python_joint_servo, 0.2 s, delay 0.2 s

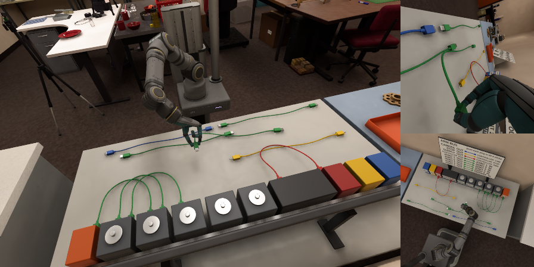R joints 55 37 47 79 21 62 -127, 566 -78 90, 50 1 -86, -2 100 0, 6, tips 13 26 104, 13 51 106, 6 38 53. Torso joints 389. Base. Camera 1016 -102 611, -69 7 -72, 20 98 -9
arm.servo_j([0.966, 0.642, 0.821, 1.378, 0.369, 1.080, -2.220])
arm.gripper.move(0.006)
arm.move_thumb(0.013, 0.026, 0.104)
arm.move_index(0.013, 0.051, 0.106)
arm.move_middle(0.006, 0.038, 0.053)
torso.move(0.389)
base.move(0.000, 0.000, 0.000)

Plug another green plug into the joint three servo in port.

arm.servo_j([0.962, 0.646, 0.818, 1.373, 0.367, 1.082, -2.217])
arm.gripper.move(0.000)
arm.move_thumb(0.014, 0.031, 0.103)
arm.move_index(0.014, 0.045, 0.104)
arm.move_middle(0.006, 0.037, 0.055)
base.move(0.015, -0.005, 0.000)
